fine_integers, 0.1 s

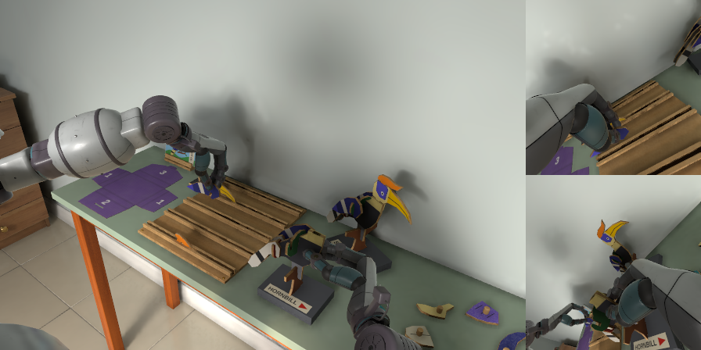R 696 -135 137, 9 100 -1, 99 -9 -14, 1, tips 22 44 153, 34 64 155, 8 68 155. L 805 249 108, 3 -3 -100, -100 1 -4, 1, tips 22 -46 152, 33 -67 154, 9 -67 154. Base. Camera 115 -422 697, 70 51 -51, 59 -80 1
69632,-13526,13691,-13427,-10588,-11683,106,2184,4421,15321,3432,6372,15453,819,6762,15470,80495,24862,10792,-22036,22288,-671,71,2162,-4594,15240,3286,-6738,15420,911,-6672,15419,0,0,0

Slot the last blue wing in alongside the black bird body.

69623,-13500,13681,-13419,-10578,-11684,0,2526,6023,14816,3106,5374,15070,811,6175,15131,80040,24108,11344,-22096,22344,-828,0,2345,-6119,14702,3140,-5955,15129,819,-5842,15026,-8,-2,0
